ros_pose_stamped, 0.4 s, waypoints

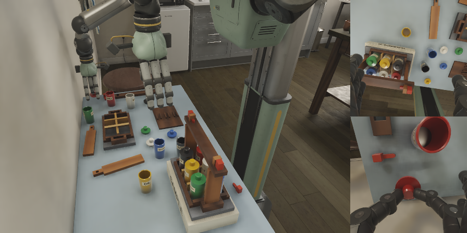R 645 -322 78, 0 6 -100, 1 100 6, 11, tips 0 -16 144, 23 79 145, 0 13 145, -23 82 144. L 456 265 364, 0 0 -100, 9 -100 0, 126, tips 0 76 145, 23 -74 147, 0 -74 147, -23 -74 147. Base. Camera 552 812 657, -23 -79 -57, -96 28 0
right_pose: {position: {x: 0.6446, y: -0.3217, z: 0.0776}, orientation: {x: 0.004, y: 1.000, z: 0.029, w: 0.002}}
right_gripper: {position: 0.0113}
right_thumb: {thumb_x: 0.0000, thumb_y: -0.0157, thumb_z: 0.1438}
right_index: {index_x: 0.0230, index_y: 0.0788, index_z: 0.1447}
right_middle: {middle_x: 0.0000, middle_y: 0.0133, middle_z: 0.1451}
right_ring: {ring_x: -0.0230, ring_y: 0.0821, ring_z: 0.1438}
left_pose: {position: {x: 0.4557, y: 0.2648, z: 0.3640}, orientation: {x: -0.999, y: -0.043, z: -0.002, w: 0.001}}
left_gripper: {position: 0.1261}
left_thumb: {thumb_x: 0.0000, thumb_y: 0.0757, thumb_z: 0.1449}
left_index: {index_x: 0.0230, index_y: -0.0741, index_z: 0.1465}
left_middle: {middle_x: 0.0000, middle_y: -0.0741, middle_z: 0.1465}
left_ring: {ring_x: -0.0230, ring_y: -0.0741, ring_z: 0.1465}
base: {forward: 0.0000, left: 0.0000, turn_left: 0.000}

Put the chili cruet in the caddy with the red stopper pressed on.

right_pose: {position: {x: 0.5781, y: -0.3035, z: 0.1509}, orientation: {x: -0.179, y: 0.983, z: 0.030, w: -0.006}}
right_gripper: {position: 0.0000}
right_thumb: {thumb_x: 0.0000, thumb_y: 0.0046, thumb_z: 0.1338}
right_index: {index_x: 0.0230, index_y: 0.0777, index_z: 0.1454}
right_middle: {middle_x: 0.0000, middle_y: -0.0169, middle_z: 0.1286}
right_ring: {ring_x: -0.0230, ring_y: 0.0817, ring_z: 0.1440}
left_pose: {position: {x: 0.4543, y: 0.2630, z: 0.3650}, orientation: {x: -0.999, y: -0.043, z: -0.003, w: 0.002}}
